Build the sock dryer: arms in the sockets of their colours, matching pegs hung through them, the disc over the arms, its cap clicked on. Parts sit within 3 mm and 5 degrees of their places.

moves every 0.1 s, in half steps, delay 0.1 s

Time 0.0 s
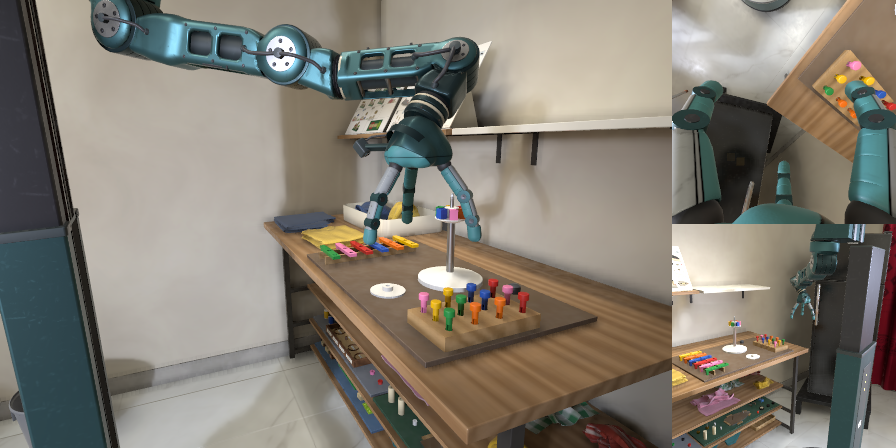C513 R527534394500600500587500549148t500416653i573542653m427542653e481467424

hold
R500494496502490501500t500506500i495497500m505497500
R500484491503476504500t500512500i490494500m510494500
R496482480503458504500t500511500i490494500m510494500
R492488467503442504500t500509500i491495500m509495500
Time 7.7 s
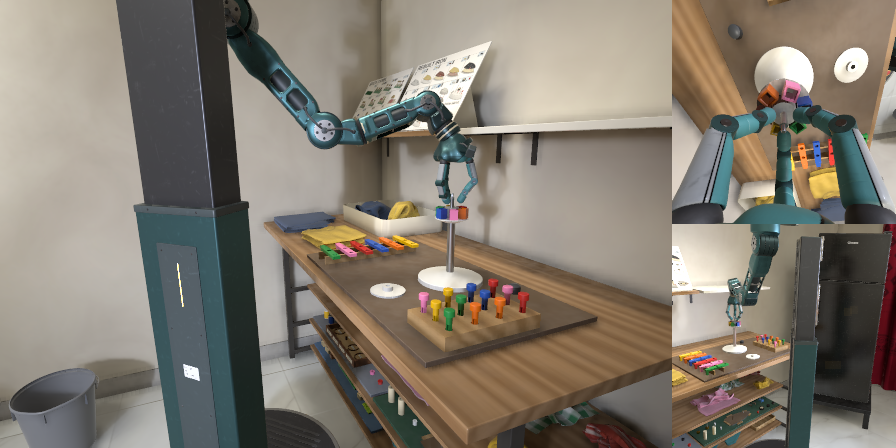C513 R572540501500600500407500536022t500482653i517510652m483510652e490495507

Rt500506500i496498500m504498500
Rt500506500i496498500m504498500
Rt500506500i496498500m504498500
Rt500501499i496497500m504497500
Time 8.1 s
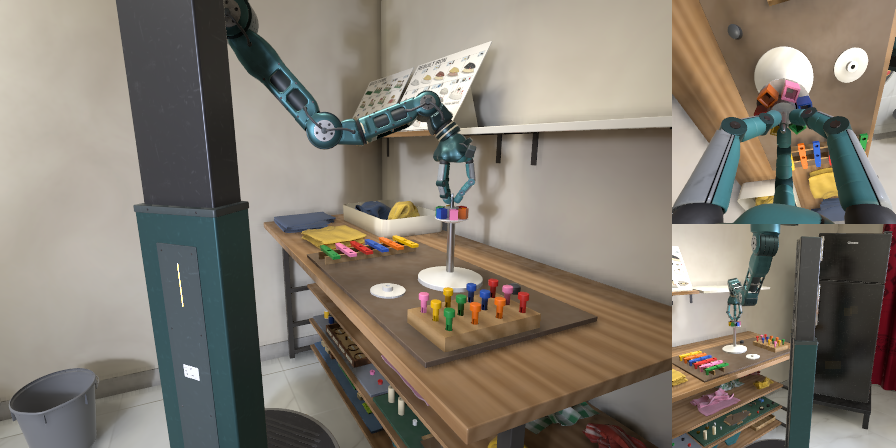C513 R572540501500600500407500536011t500488653i513507653m487507653e491495507

Rt500500499i495497500m505497500
Rm505497500
Rt500501499i499499499m501499499
R500500500t500514493i485491490m516491489
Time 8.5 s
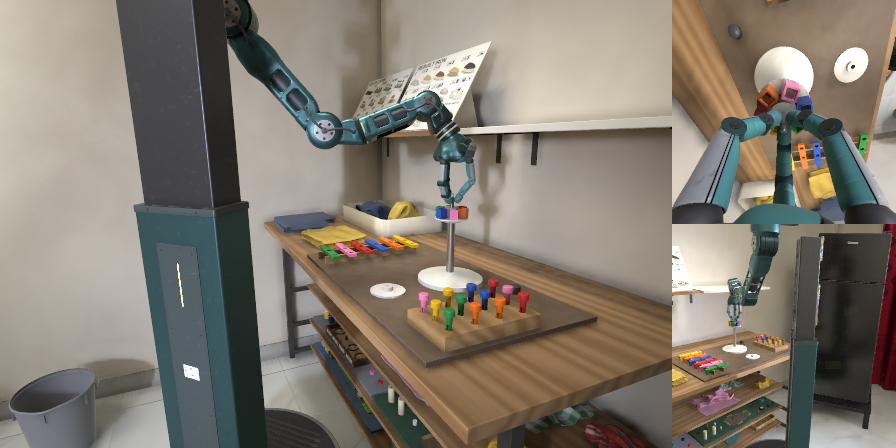C513 R572540501500600500407500536008t500487653i510506653m490506654e491495507

Rt500526484i471483476m530483475
R500496500t500534476i463478463m538478463
R500484500t500530479i466480468m535480467
R498474501t500525484i472483476m529483475
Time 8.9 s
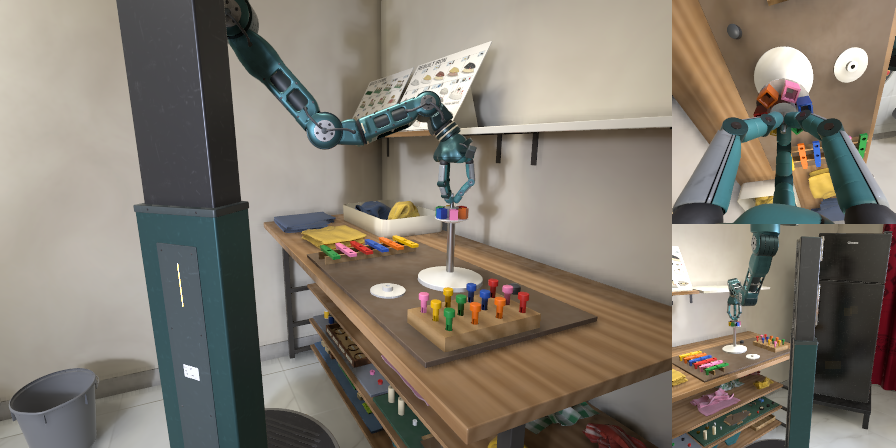C513 R572540501499600500407499536003t500490652i508505652m491505652e490495507

R491474505501504497500t500528481i469482472m532481471
R479476511501508497500t500531478i466480467m535479466
R465482519499512498500t500532476i464479464m536479463
R460474522499516498500
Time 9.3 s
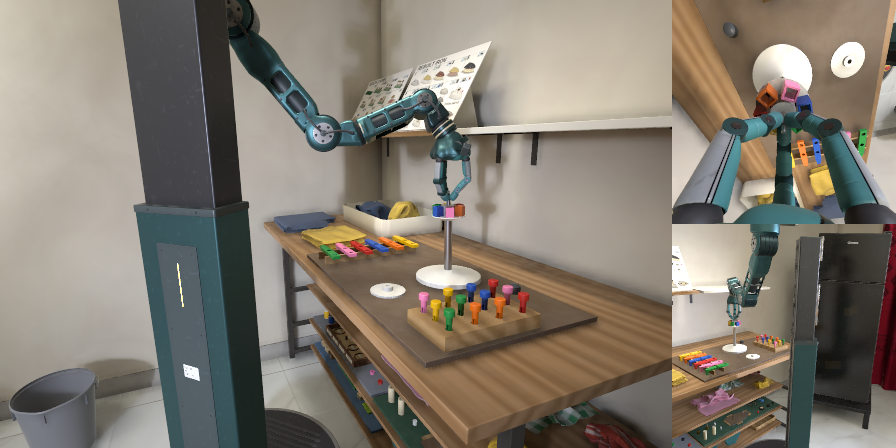C513 R568538503500600500409500541003t500490652i508505652m491505652e487497508

R456478524500516500500m536479464
R456484524500516500500m536478464
R454488525500518500500
R453488523500518500500
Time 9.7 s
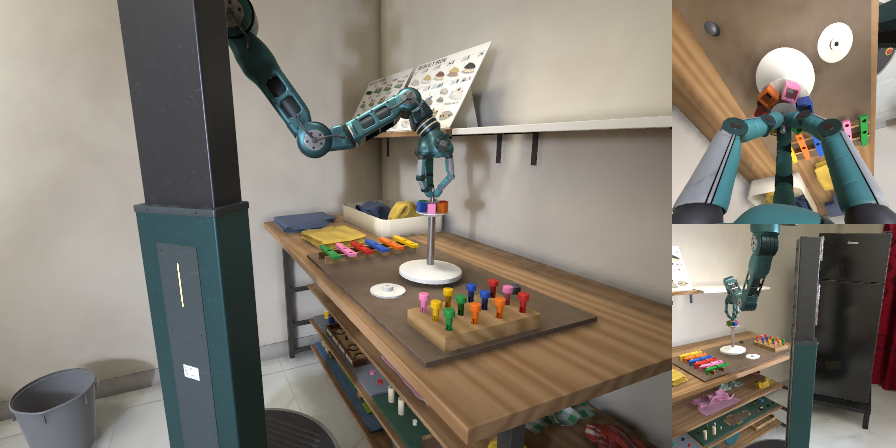C513 R558537509500600500415500553003t500490652i508505652m491505652e481501511

R453488523500516500500
R455488522500516500500
R456488524500518500500
R454490525500518500500
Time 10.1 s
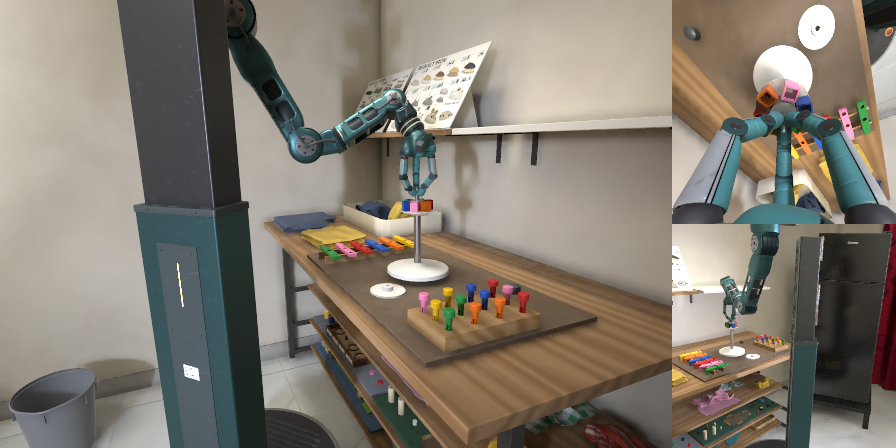C513 R550536513500600500422500562003t500490652i508505652m491505652e476504513

R454490525500516500500
R453490523500516500500
R455488522500516500500
R457490521501516502500
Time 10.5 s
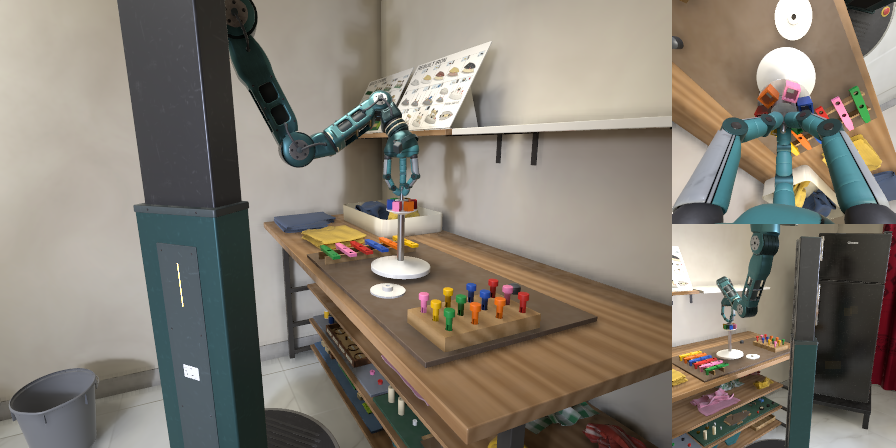C513 R541536519501600500430501572003t500490652i508505652m491505652e470506515

R466490516501514502500
R473492513500510500500
R484496509
R494502501
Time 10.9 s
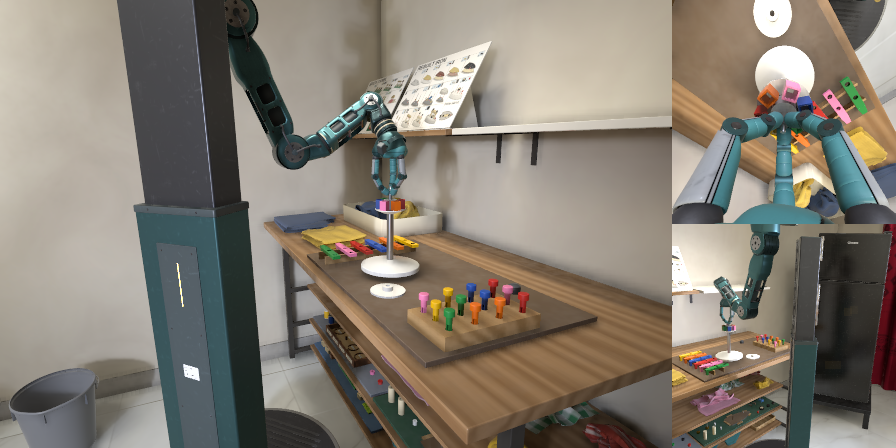C513 R534537522501600500437500578003t500490652i508505651m491505652e466508516

R497504499
R499512498t500525484i472483476m529482475
R499508498500500500500t500509495i489493493m511493493
Rt500499500i501500500m500500501
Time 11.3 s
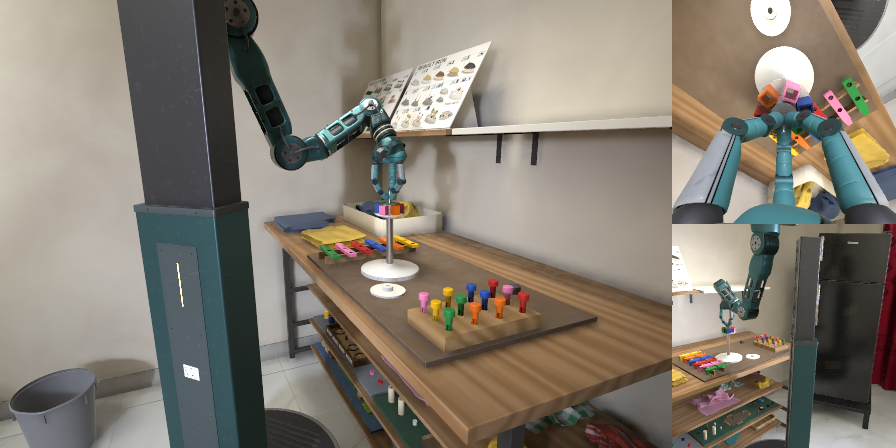C513 R534540523501600500437500578004t500490652i508505652m491505652e465508516

R498500496t500499500m499500500
Rt500498500i501501500m499501500
Ri501501500m499501499
Rt500494500i505503500m496502499
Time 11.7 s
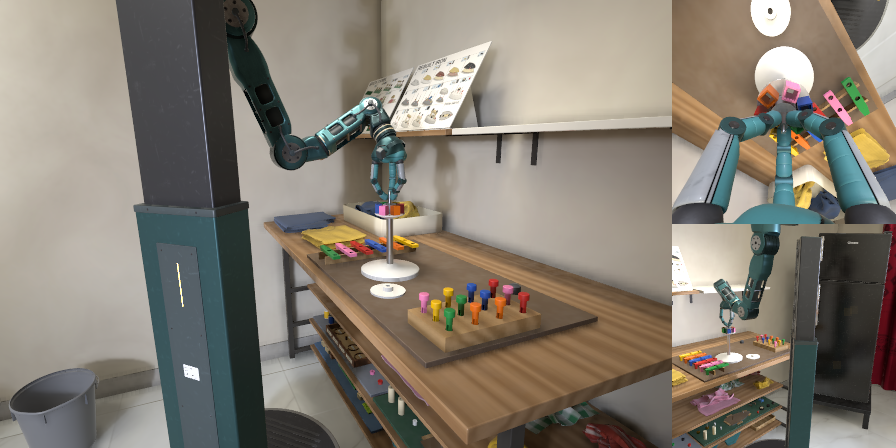C513 R534540522501600500437500578009t500487652i510506652m488507653e465508516

Rt500492500i508505500m492504499
R498500501i507504500
Rm496503500
hold
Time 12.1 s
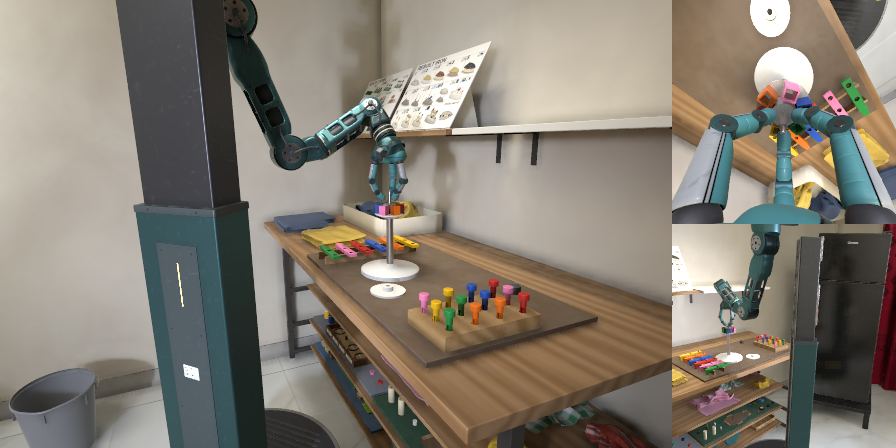C513 R534540522500600500437500578025t500479652i518510652m481511652e465508516

Rt500495500i505503500m496502500
hold
hold
hold
hold
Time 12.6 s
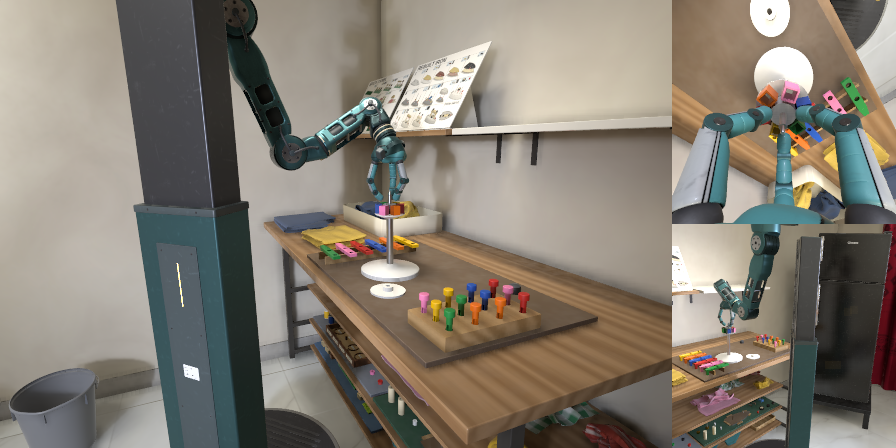C513 R534540522500600500437500578035t500474652i522513652m478513652e465508516

hold
R500476500
R500456504500496500500t500496500i503502500m497502500
R503464530500472500500t500492500i506504500m493504500
R506486558500448500500
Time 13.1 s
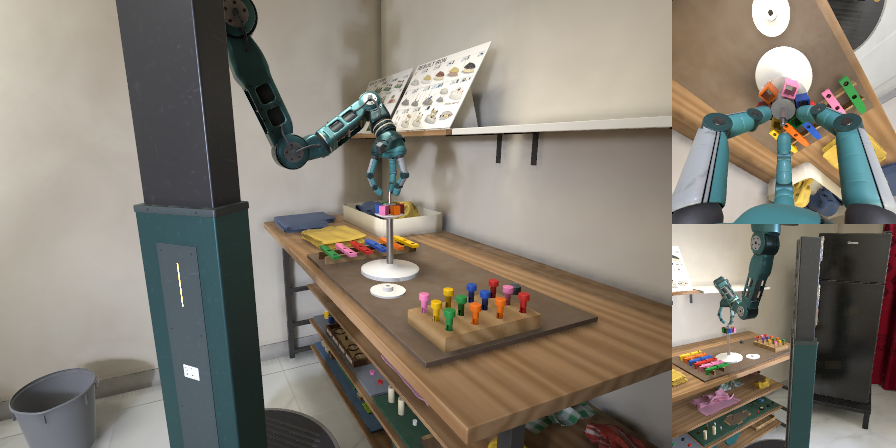C513 R534534523500600500434500575038t500472652i524514652m477514652e467507517

R508518578500442500500
R507548587500444500500
R505564588500448500500
R506568586500452500500
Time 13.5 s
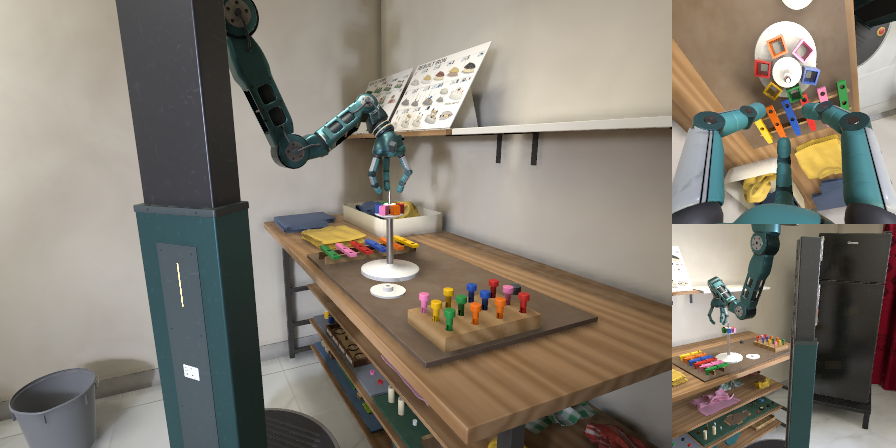C513 R535540540500600499409500541050t500467652i529516652m471517652e465508521

R505570584503454501500
R505572584503454501500
R505574581502456499500
R505578579502456499500
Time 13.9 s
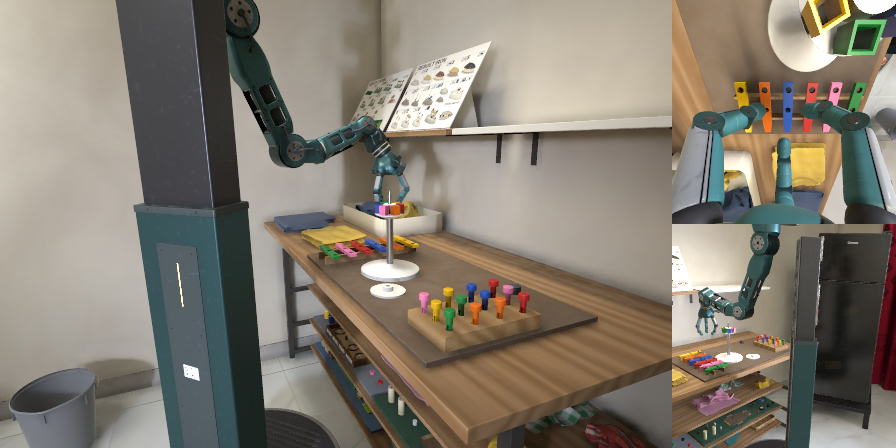C513 R537555559499600499400499507050t500467652i529517652m471517652e465506525

R503580573504454498500
R502580563504456498500
R501568543502464499500
R502554524502472499500
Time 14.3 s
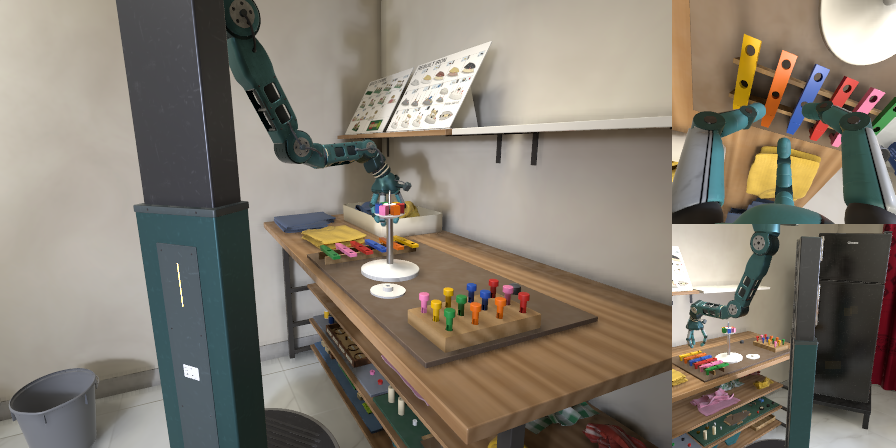C513 R537572574499600499403499474050t500466652i529517652m471517652e469504530

R501530511502484499500
R499510503
hold
hold
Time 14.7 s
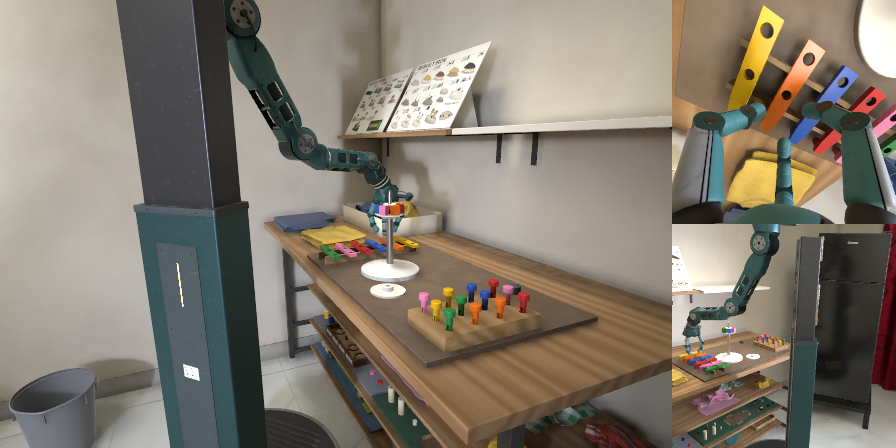C513 R537578576500600500407500464050t500466652i529517652m471517652e470503531

R502520499505500502500
R502542499510500501500
R502546499507500501500
R500538500t500502500i498499500m501499500
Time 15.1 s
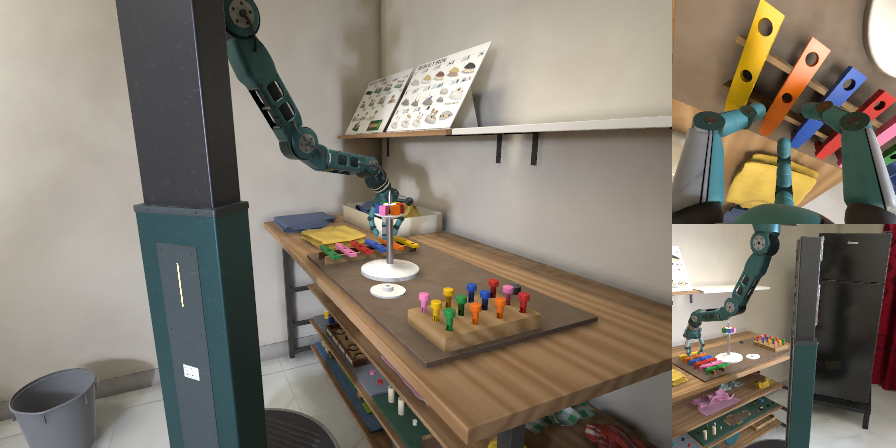C513 R537584576499600504407500464050t500466652i529517652m471517652e472502532

R500524500t500504500i496498500m503498500
R500510500t500504500
R500502500t500504500i496498500m503498500
Rt500504500i496498500m503498500
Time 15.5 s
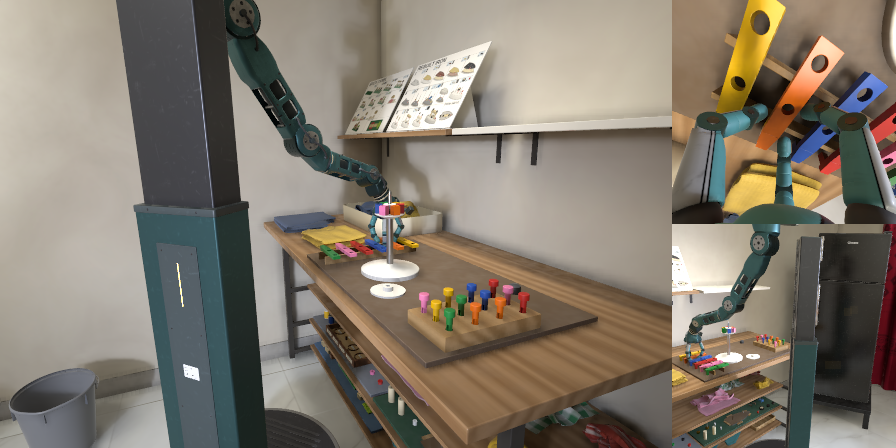C513 R538588576499600505407501464043t500470652i525515652m473515652e474501533

Rt500504500m503498500
Rm503498500
Rt500503499i496498499m503498499
R500496500t500509496i487493494m511493495
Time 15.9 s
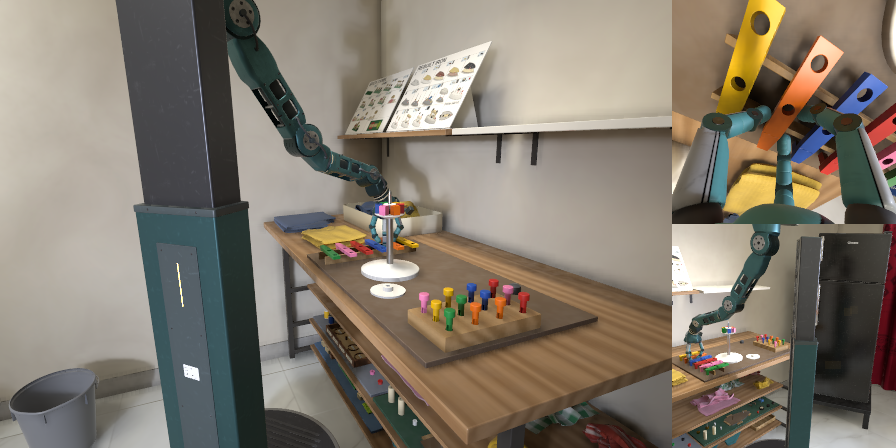C513 R538588576499600505407501464036t500474652i523513652m477514652e474501533

R500476500t500515493i481489490m518490491
R500456500501502502500i485491492m516491492
R499444498504514503500t500514495i490494496m511493496
R498444496506530506500t500514495i494496498m504497499
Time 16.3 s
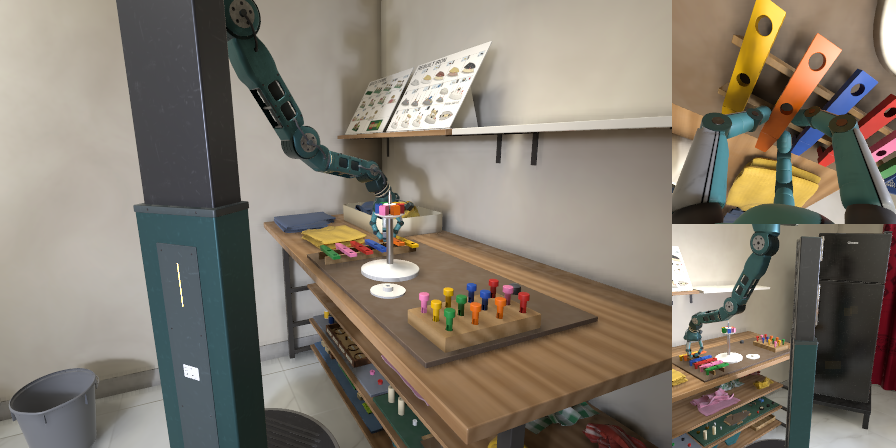C513 R538581576498600505406500466025t500474652i515509649m485509648e470503530

R499456494510550510500t500513495i495496498m502497499
R501470493514566513500t500512496i497496499m500498500
R499478489514572513500t500510497i500497500m498499501
R497480490514574513500t500508497i502498500m496499501
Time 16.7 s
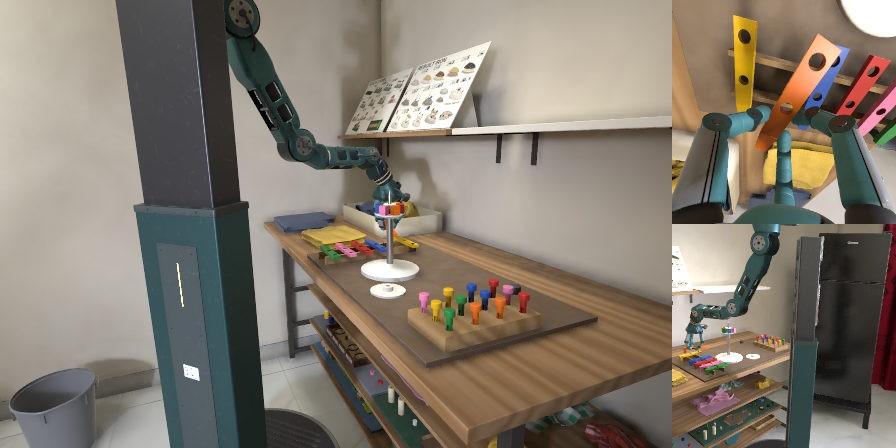C513 R537573575495599516400494506026t500474652i516509650m483510650e469504529

R496482489514574513500t500507498i504498501m495499502
R497480486514574513500t500505498i504499501m494500501
R495480487516574512500t500504498i504500501m495501501
R495482487516574512500t500503499i504500501m496500501
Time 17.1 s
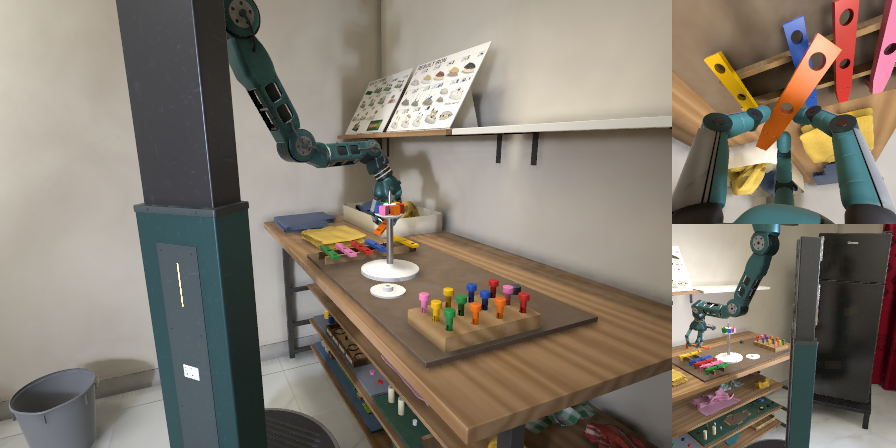C513 R536568572498596529420482557031t500474652i518511651m480512651e469504528

R494484485516574512500t500504499i502499500m498499500
R494482485517572511500t500507497i497496498m504495498
R494482485519572510500t500509497i494494497m507493497
R494482485520572512500t500508497i495495497m506494497
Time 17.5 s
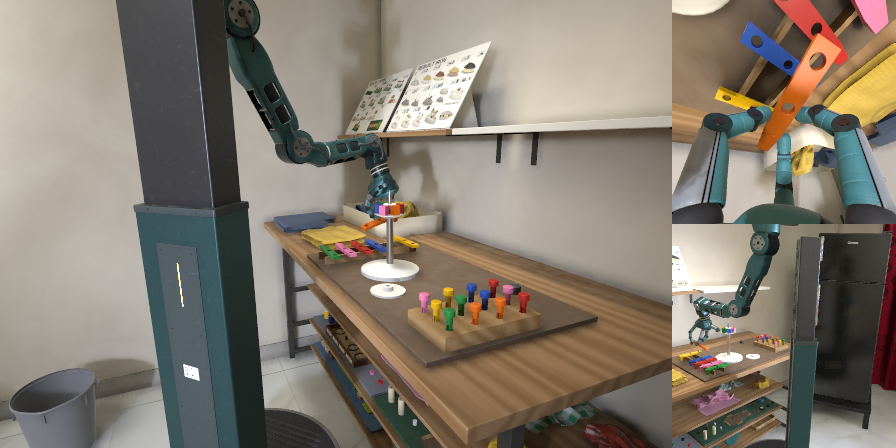C513 R535564569510591539464467587032t500475652i519511651m479512651e467505526

R495482482522572511500t500509497i495494497m506494497
R495482482522572511500t500508497i496495498m504494498
R495482482525570512500i497495498m503495498
R495480482526570511500t500507497i498496499m502495499
